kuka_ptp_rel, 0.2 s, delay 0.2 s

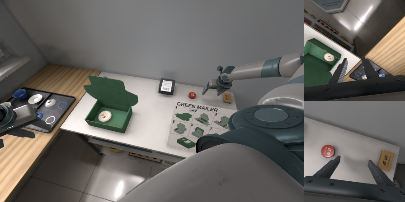R joints 55 89 -98 88 71 -35 -129, 407 -757 76, 23 -19 -95, -61 -79 2, 101. L joints 88 49 -94 125 -109 83 -102, 559 218 296, 26 0 -97, 0 100 0, 50. Torso joints 827. Base. Head -33 52. Camera 118 -43 785, 52 -34 -78, -55 -84 0

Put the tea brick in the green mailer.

R: PTP_REL {A1 -2.68, A2 0.03, A3 -1.27, A4 -7.02, A5 12.34, A6 4.22, A7 -9.43}
